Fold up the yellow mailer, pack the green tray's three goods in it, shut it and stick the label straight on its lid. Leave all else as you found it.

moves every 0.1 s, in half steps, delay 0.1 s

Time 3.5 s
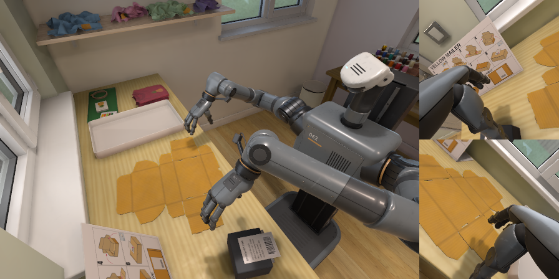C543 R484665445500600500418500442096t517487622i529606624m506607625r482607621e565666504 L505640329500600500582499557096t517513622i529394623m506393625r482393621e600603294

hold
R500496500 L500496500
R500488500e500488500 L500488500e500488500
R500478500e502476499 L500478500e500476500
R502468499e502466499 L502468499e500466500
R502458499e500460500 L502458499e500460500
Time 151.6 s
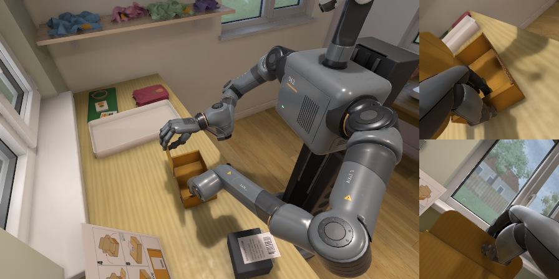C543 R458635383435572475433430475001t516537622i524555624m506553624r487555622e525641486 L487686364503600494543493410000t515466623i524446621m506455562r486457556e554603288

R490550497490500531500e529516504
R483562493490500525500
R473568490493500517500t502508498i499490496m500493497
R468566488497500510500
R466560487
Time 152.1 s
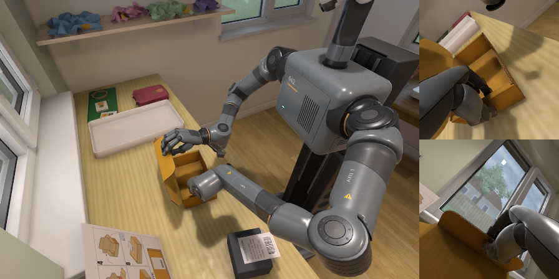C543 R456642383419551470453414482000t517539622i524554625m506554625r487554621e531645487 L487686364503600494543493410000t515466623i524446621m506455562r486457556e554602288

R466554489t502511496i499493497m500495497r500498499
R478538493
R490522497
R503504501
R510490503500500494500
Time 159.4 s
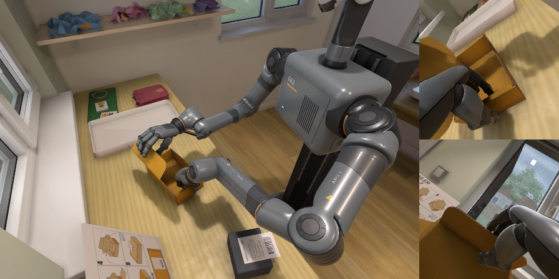C543 R441641380444562446455422457035t517521624i526573625m506572625r485573621e542656473 L476684374506600496575493434014t517476624i525432625m506458571r487460566e549612295

Lm500497509
Lm500496509
L499514498m500496509
L499514498m500495509
R499500503 L499512498m500496508
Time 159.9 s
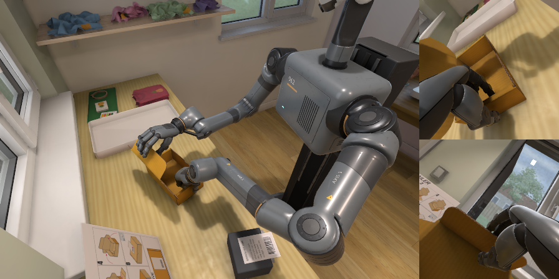C543 R442641380444562446455422457035t517521624i526573625m506573625r485573621e542656473 L476684374506600495575493434015t517476624i525432625m506456579r487460567e549612295

R509490507501498497500 L498496501i500499500m500500497
R519482517502496495500 L500492500m500502494
R522478520504496494500 L500490500
R522478520505496496500 L500488500m500502497
R522478520505496496500 L501474497
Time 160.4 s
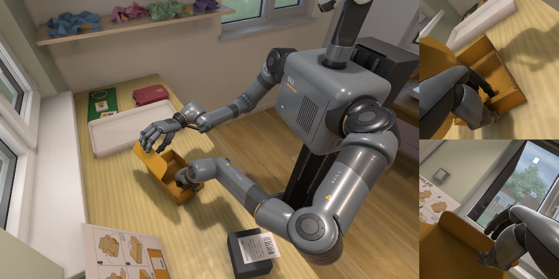C543 R445638384447565446454424454035t517521624i526573625m506573625r485573621e541654479 L475684374506600496575492434016t517476624i525432625m506455576r487460567e549612295

R522480520504496494500 L502454495
R524482519506494494500 L504432492
R526490520509494490500 L507424483502500499500
R530504519519496483500 L517436447509498497500
R536518519527496475500 L528454407519496493500
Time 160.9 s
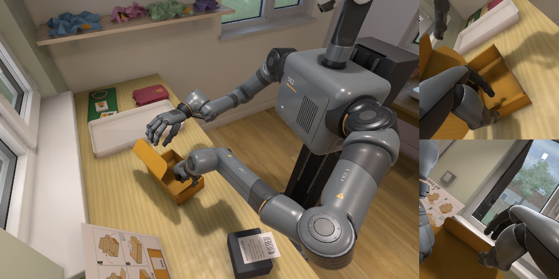C543 R452635389454573449450431447035t517521624i526573625m506573625r485573621e539647490 L477669370507600497575493434015t517476624i525431625m506456575r487460567e550605291

R541524515531496474500 L535466384523494492500
R543528514533496473500 L539470376524492489500e591446451
R540528518532496472500 L540472375524492489500e588448462
R539530520532496472500 L539472376524492491500e585456472
R539532520532496472500 L537472377524492491500
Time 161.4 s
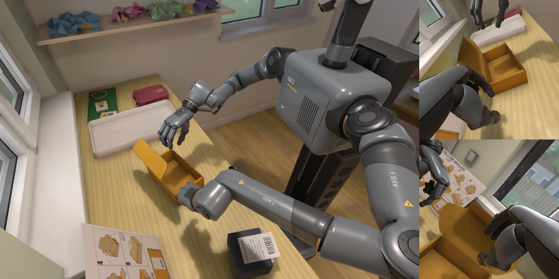C543 R463642395476593472439464429035t517521624i526573625m506573625r485573621e532634500 L487660340513597518579501439015t517476624i525431625m506456575r487460567e573591277

R540530518532496472500 L538472374524494489500
R542530517530496472500 L540472373524494489500
R537528514527496475500 L534474386523494492500
R520516510518498485500 L521484433513496495500
R506506504 L507496478
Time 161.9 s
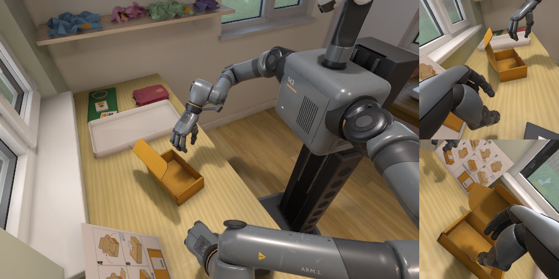C543 R474650400498600497437497422035t517521624i526573625m506573625r485573621e524627501 L496652312518591538583507444015t517476624i525431625m506456575r487460567e590585274

hold
hold
hold
L501502497
R501498497 L503500497
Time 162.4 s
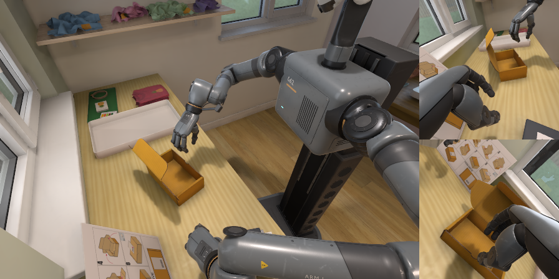C543 R475651401501600500437500422035t517521624i526573625m506573625r485573621e523626500 L496652310518590540583508445015t517476624i525431625m506456575r487460567e591585274

R501496497 L506500498
hold
hold
hold
B500500501
B500500505
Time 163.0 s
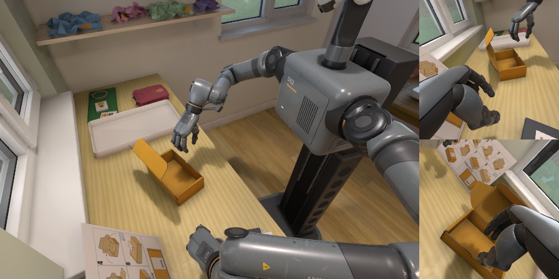C543 R475651400501600500437500422035t517521624i526573625m506573625r485573621e523626500 L497652309518590540583507445015t517476624i525431625m506456575r487460567e591585274

B500500512
B500500520
B500500526
R501500497 B500500531
L502500499 B500500536
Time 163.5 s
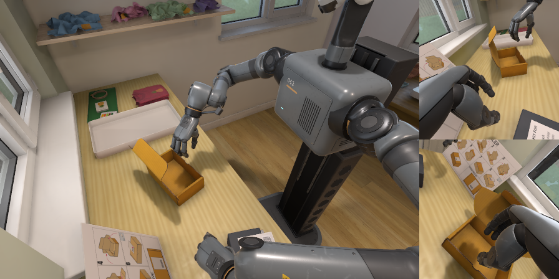C543 R475651393501600500442500418035t517521624i526573625m506573625r485573621e518626496 L503652303516590541586507450015t517476624i525431625m506456575r487460567e598585274

R500500500500498500500 B500500541
L502500499 B500500546
B500500551
R501500497 B500500556
L502498499 B500500561
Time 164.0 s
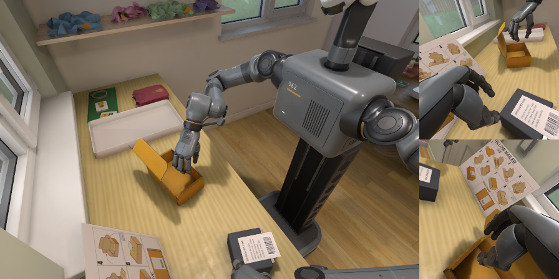C543 R479651372501600500458500409035t517521624i526573625m506573625r485573621e505626482 L522652288509590543593507465015t517476624i525431625m506456575r487460567e619585275

B500500566
L502500499 B501500570
R502498499 B501500573
B500500576
B500500579
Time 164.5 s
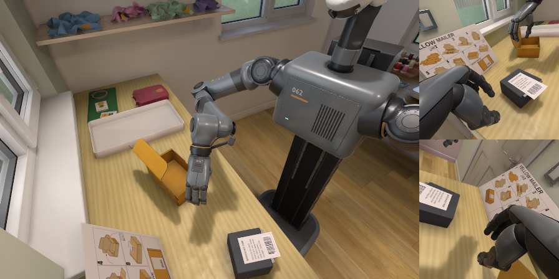C543 R490651345501600500479500402035t517521624i526573625m506573625r485573621e489626456 L551652274499590544599507487015t517476624i525431625m506456575r487460567e651585284

B500500581
B500500584
B500500586
B501500587
B501500587
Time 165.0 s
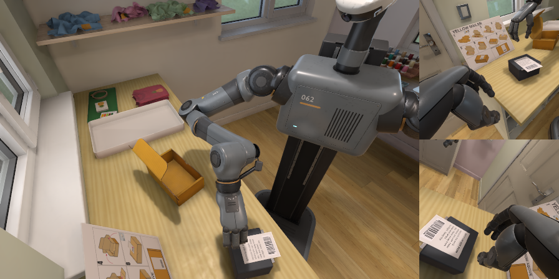C543 R516651313501600501513500401035t517521624i526573625m506573625r485573621e479626420 L597652265485590541598507520015t517476624i525431625m506456575r487460567e685585305

B500500588
B500500588
B500500587
L501498502 B500500585
B500500584
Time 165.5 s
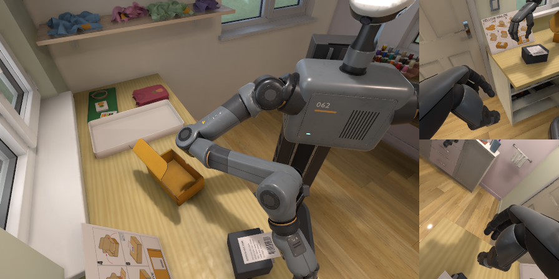C543 R550651291500600501544500410035t517521624i526573625m506573625r485573621e481626381 L642652271472590534586508550015t517476624i525431625m506456575r487460567e713585337

B501500582
B501500580
B500500577
B500500574
B500500570
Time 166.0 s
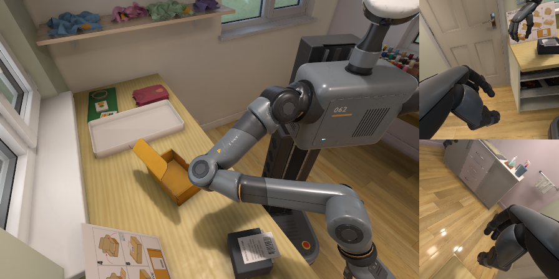C543 R586651281500600501568501427035t517521624i526573625m506573625r485573621e493626346 L680652290464590524567507574015t517476624i525431625m506456575r487460567e728585374

B500500566
B500500562
R498500501 B500500557
L497500499 B500500552
B500500548
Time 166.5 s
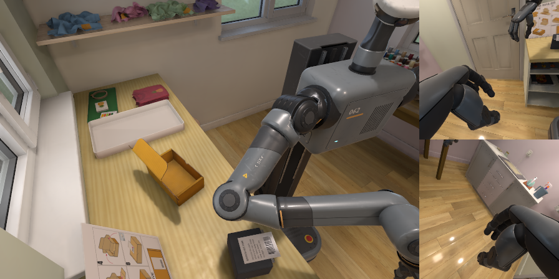C543 R616651282500600501583501445035t517521624i526573625m506573625r485573621e511626323 L705652312459590515548508587015t517476624i525431625m506456575r487460567e732585406

B500500542
B500500537
B501500530
R497500499 B501500525
L499500498 B500500519
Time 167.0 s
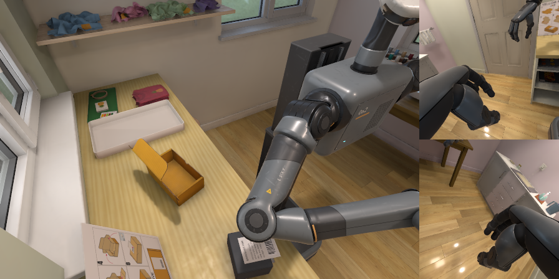C543 R633651285500600501590500457035t517521624i526573625m506573625r485573621e524626310 L717652327457590509536508593015t517476624i525431625m506456575r487460567e730585426

B500500513
B500500506
R498500501 B498500502
L499500498 B492500500
B484500499
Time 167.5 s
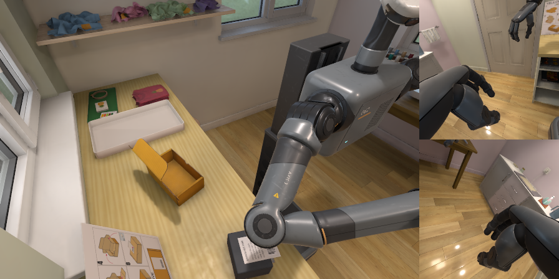C543 R637651287500600501592501460035t517521624i526573625m506573625r485573621e528626307 L719652332457590508532507594015t517476624i525431625m506456575r487460567e729585431

L497498503500500500500 B475500499
L496496506 B467500499
B460500499
B453500499
B447500499
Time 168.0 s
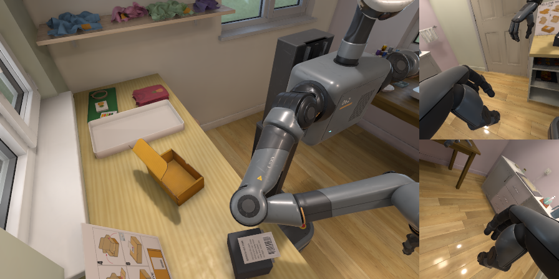C543 R628651301500600501592501460035t517521624i526573625m506573625r485573621e521626320 L711652346457590508532507594015t517476624i525431625m506456575r487460567e722585444

B442500499
B437500499
B433500500
B431500500
B429500500
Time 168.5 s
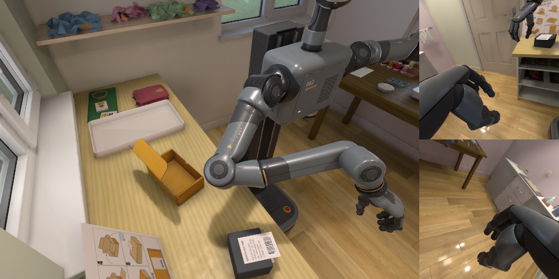C543 R611651329500600501592500460035t517521624i526573625m506573625r485573621e504626347 L693652374457590508532507594015t517476624i525431625m506456575r487460567e705585471

B429500500
B429500500
B431500500
B433500500
B437500500
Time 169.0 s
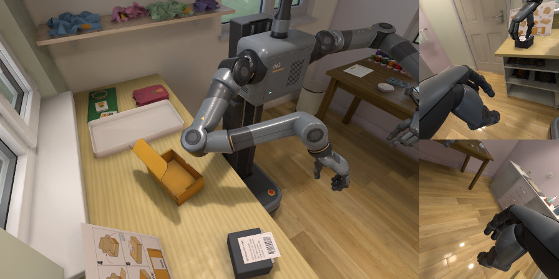C543 R591651362500600501592500460035t517521624i526573625m506573625r485573621e484626380 L674652407457590508532507594015t517476624i525431625m506456575r487460567e686585504

B442500500
B447500500
B453500500
B460500500
B467500500
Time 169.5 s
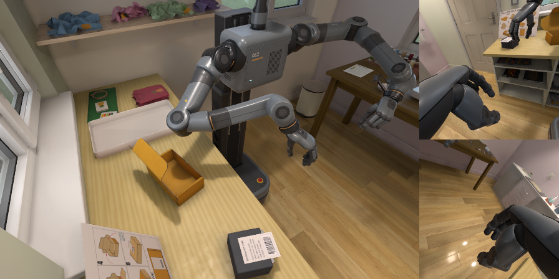C543 R577651385500600500592500460035t517521624i526573625m506573625r485573621e469626406 L660651430457590508532507594015t517476624i525431625m506456575r487460567e670585530

B475500500
B484500500
B492500501
B498500498
B500500492
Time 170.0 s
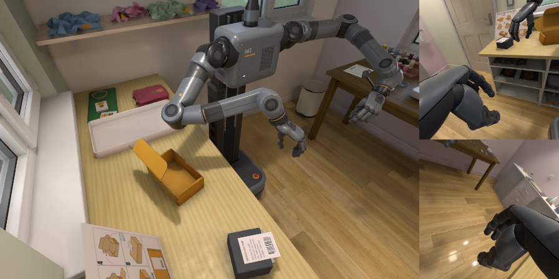C543 R571651396500600500592500460035t517521624i526573625m506573625r485573621e463626416 L654651440457590508532507594015t517476624i525431625m506456575r487460567e664585540

B501500483
B500500473
R496498499500502500500 B500500464
L497498499 B500500456
B500500450
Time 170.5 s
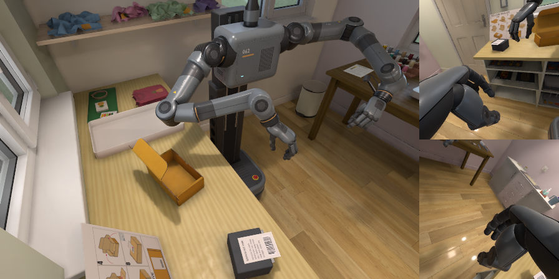C543 R560651392500600501587501451035t517521624i526573625m506573625r485573621e456626422 L647652430458590512541507591015t517476624i525431625m506456575r487460567e665585530

L499500498 B500500444
L497500499 B500500438
R498500501 B500500432
B500500428
B500500423
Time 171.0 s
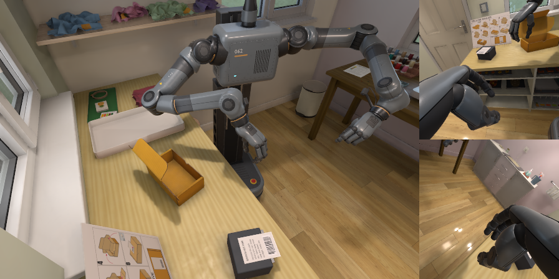C543 R536651389500600501576501435035t517521624i526573625m506573625r485573621e438626441 L628652409461590520558507581015t517476624i525431625m506456575r487460567e666585502

R498500501 B500500420
B500500417
L498500501500502500500 B500500416
B500500415
B500500415
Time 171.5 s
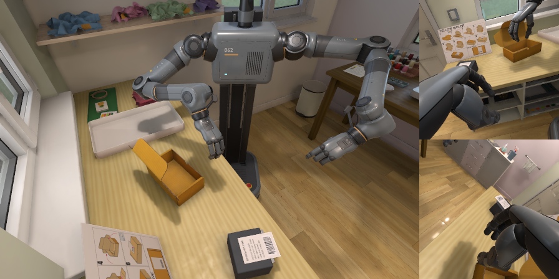C543 R495651396500600501551501414035t517521624i526573625m506573625r485573621e420626473 L588652384470590532582507557015t517476624i525431625m506456575r487460567e656585464

B500500417
B500500419
B500500422
B500500425
B500500430
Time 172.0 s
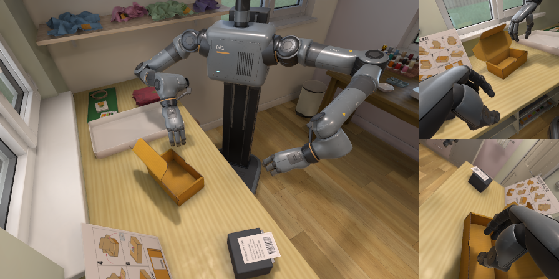C543 R464651411500600501526501403035t517521624i526573625m506573625r485573621e413626509 L551652375480590539594507533015t517476624i525431625m506456575r487460567e635585429

B500500436
L502500499 B500500442
B500500449
R502500499 B500500456
L503500501500498500500 B500500464
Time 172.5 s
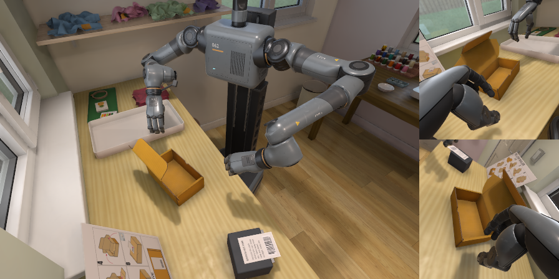C543 R442651430501600501502501400035t517521624i526573625m506573625r485573621e415626538 L518652375489590543599507510015t517476624i525431625m506456575r487460567e612585408

B500500471
R502498499 B500500480
L502498499 B500500488
R503500497 L504498499
hold
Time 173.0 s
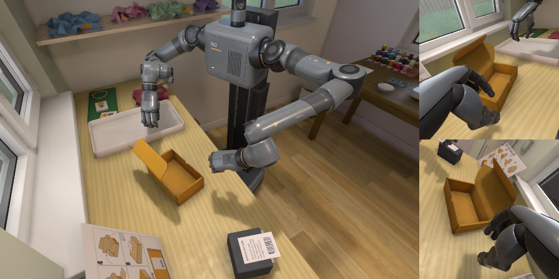C543 R434651440501600500492500400035t517521624i526573625m506573625r485573621e418626549 L504652377493590543600507501015t517476624i525431625m506456575r487460567e602585401

hold
L500500500
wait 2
R500502500 L500502500
R500510500e500512500 L500510500e500510500
R500526500e500526500 L500526500e500526500
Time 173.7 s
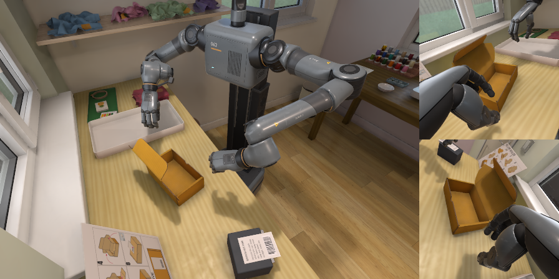C543 R435651439501600501493501400035t517521624i526573625m506573625r485573621e418626548 L505652377493590543600507501015t517476624i525431625m506456575r487460567e602585401

R500540500e500538500 L500540500e500540500
R500552500e503544501 L500550500e500546500
R500550500e503546501 L500550500e499546498
R500544500e501544502 L500546500e500544500
R500540500e500542500 L500540500e500542500
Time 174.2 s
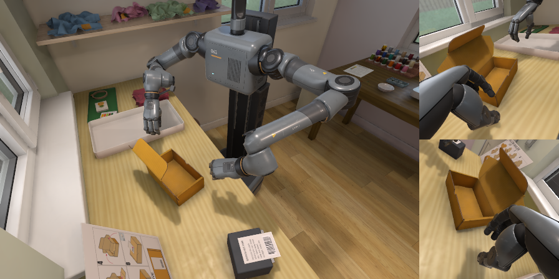C543 R435662439501600501493501400035t517521624i526573625m506573625r485573621e418636549 L505663377493590543600507501015t517476624i525431625m506456575r487460567e602595401

R501540502e500540500 L501538502e500540500
R500540500e500540500 L501540502e500540500
R500540500e500540500 L500540500e500540500
R500534500e497538499 L500534500e500538500
R500522500e497532497 L500522500e501530502
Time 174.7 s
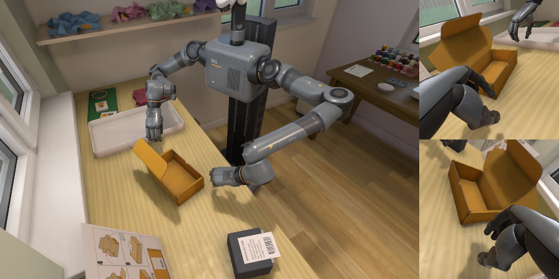C543 R435673439501600500493501400035t517521624i526573625m506573625r485573621e418647549 L505674377493590543600507501015t517476624i525431625m506456575r487460567e602606401

hold
hold
hold
hold
hold
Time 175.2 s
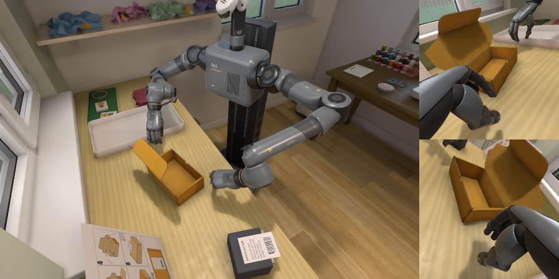C543 R435676439500600500493500400035t517521624i526573625m506573625r485573621e418651548 L505676377493590543600507501015t517476624i525431625m506456575r487460567e602610401

R468478501500512500500t500501500i500499500m500499500r500497500
R436458504500524500500t501506499i500496499m500498499
R419458518500530500500t500503500i500497500m500498500r500498500
R418472538500532500500t500505499i500497499
R417486559500532500500t500509498i500495499m500497499
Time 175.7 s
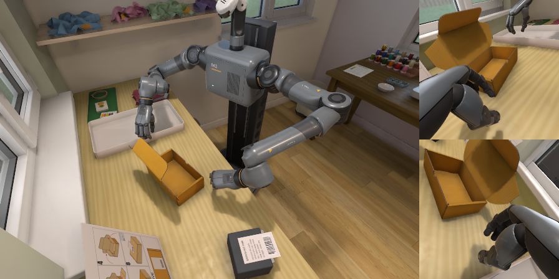C543 R421669442501600500475501403029t517525623i526570625m506571624r485570621e416648550 L505676377493590543600507501015t517476624i525431625m506456575r487460567e602610401

R417494572500532500500t500499500i500501500m500499500
R417498578501532502500t500496501i500502501
R417500578503530501500
R417500578502530499500
R420500579500532500500
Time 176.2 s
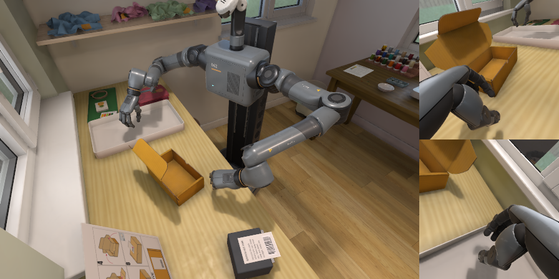C543 R399667461501600500449501414029t517524623i526570625m506570625r485570621e421643567 L505676377493590543600507501015t517476624i525431625m506456575r487460567e602610401

R423502583501532502500
R425504586503530501500
R425504588503528501500
R425504588501528502500
R428504589500528500500
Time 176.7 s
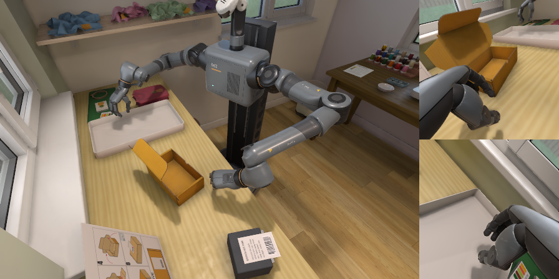C543 R380667481501600500429501430030t517524624i526570625m506570625r485570621e429642580 L505676377493590543600507501015t517476624i525431625m506456575r487460567e602610401

R430506591502526499500
R431506592503526501500
R432506594501526502500
R432506594500526500500
R432506594502528499500
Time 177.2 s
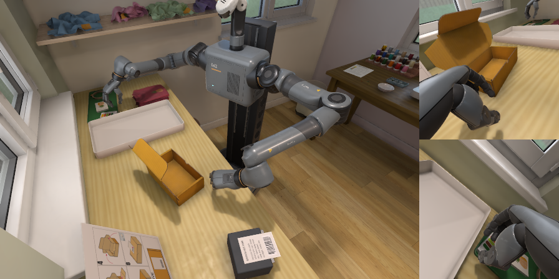C543 R361668505500600499414500449030t517524624i526570625m506570625r485570621e437644586 L505676377493590543600507501015t517476624i525431625m506456575r487460567e602610401

R432506594503528501500
R431506592501526502500e503492508
R431506592501526502500
R430506595501526502500
R430506595501526502500
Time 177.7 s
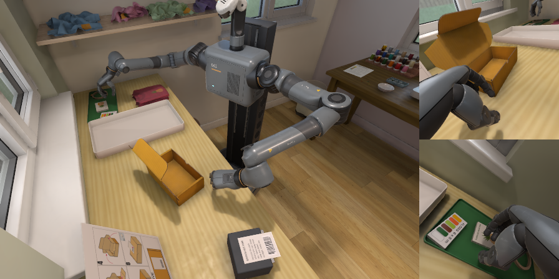C543 R342670530500600499404500472030t517524624i526570625m506570625r485570621e438644588 L505676377493590543600507501015t517476624i525431625m506456575r487460567e602610401

R429506593503526501500
R427504592503526501500
R427504594500526500500
R427506594501528502500
R432506588501526502500
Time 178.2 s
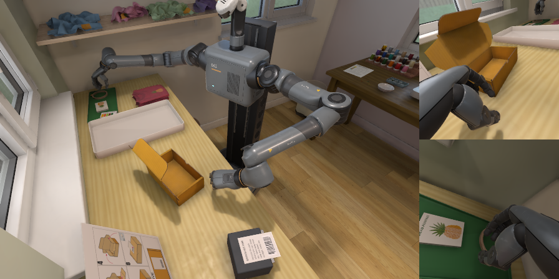C543 R320671558500600499400500499030t517524624i526570625m506570625r485570621e432640584 L505676377493590543600507501015t517476624i525431625m506456575r487460567e602610401

R457502553501516502500e474480480
R485498518e492488496
hold
hold
R506532492
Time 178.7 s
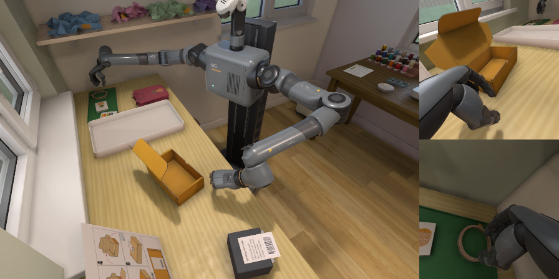C543 R313671568499600499400500509030t517524624i526570625m506570625r485570621e426636580 L505676377493590543600507501015t517476624i525431625m506456575r487460567e602610401

R510566486
R510572486
R507560491
R505548496
R504538499
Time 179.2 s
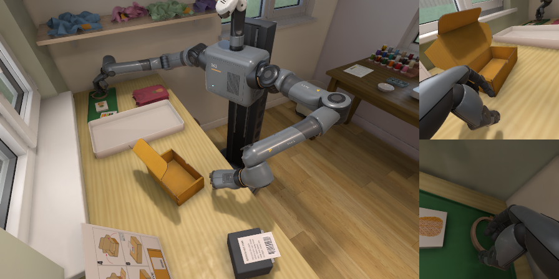C543 R314684566499600499400499509030t517524624i526570625m506570625r485570621e429643579 L505676377493590543600507501015t517476624i525431625m506456575r487460567e602610401

R500520500
hold
hold
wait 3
R499500503
hold
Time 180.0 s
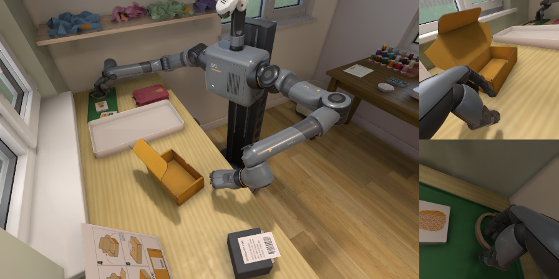C543 R315690566499600499400499509030t517524624i526570625m506570625r485570621e429645579 L505676377493590543600507501015t517476624i525431625m506456575r487460567e602610401

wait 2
R500504500502500499500
R500506500
hold
R500506500500500500500
hold
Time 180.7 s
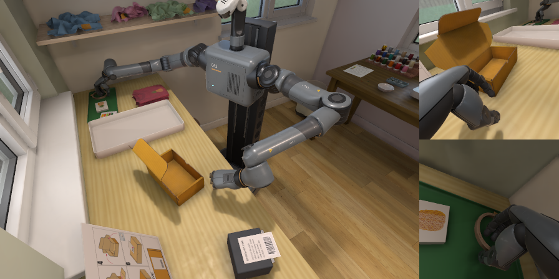C543 R314690566499600500400499509030t517524624i526570625m506570625r485570621e429645578 L505676377493590543600507501015t517476624i525431625m506456575r487460567e602610401

hold
R501504502t500503500i500497500m500497500r500498500
Rt500505500i499495500m500495500r500495500
Ri499494500m500495500
Rt500505500i499494500m500495500r500495500
Rt500505500i499494500m500495500r500495500
Rt500505500i499494500m500495500r500495500
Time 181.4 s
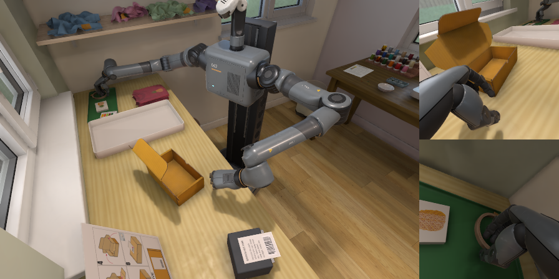C543 R314690566499600500400499509019t517528624i525563625m506564625r486565621e429645578 L505676377493590543600507501015t517476624i525431625m506456575r487460567e602610401

Rt500505500i499493500m500495500r500495500
Rt500506500i499493500m500495500r500495500
Rt500506500i499493500m500495500r500495500
Rt500501500i500497499m500495500r500495500
Rm500495500r500501500
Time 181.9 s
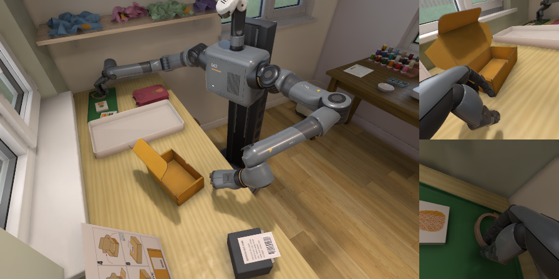C543 R314689566499600500400499509008t516533624i524556626m506557625r486558621e429644578 L505676377493590543600507501015t517476624i525431625m506456575r487460567e602610401

R503504501t501508498i499492498m500499500r500499499
Rt502516495i499488496m500499498r500498499
Rt502522493i499485495m500498498r500498499
Rt502522492i499485494m500497498r500498499
R500504500i499488495r500497499
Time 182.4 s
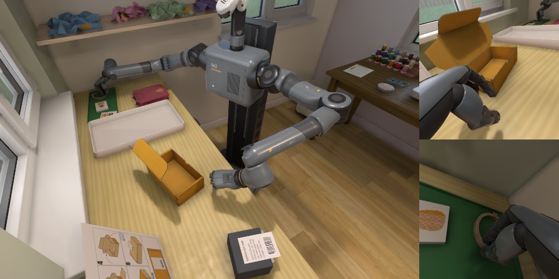C543 R315689566499600500400499509004t516533624i524553625m506553623r486558621e429645578 L505676377493590543600507501015t517476624i525431625m506456575r487460567e602610401

Rr500497499
R500502500t504523492m500499499
R500492500
R500478500
R502456495
R506444492
